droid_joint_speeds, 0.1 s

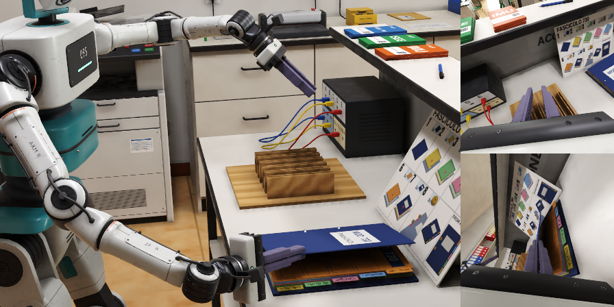R joints 38 32 -29 35 -41 61 -30, 661 -279 75, 65 75 -13, 6 -21 -97, 2. L joints 82 58 -75 96 -120 59 37, 665 315 267, 72 -6 -69, -9 -100 0, 24. Torso joints 382. Base. Camera 745 -1694 786, -14 93 -33, 99 14 -4

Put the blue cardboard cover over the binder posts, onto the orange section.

[-0.03, 0.03, 0.00, 0.09, -0.01, -0.05, 0.00, 0.67, 0.25, 0.02, -0.31, -0.05, 0.21, 0.22, 0.00, 0.65, -0.005, 0.000, 0.000, 0.00]
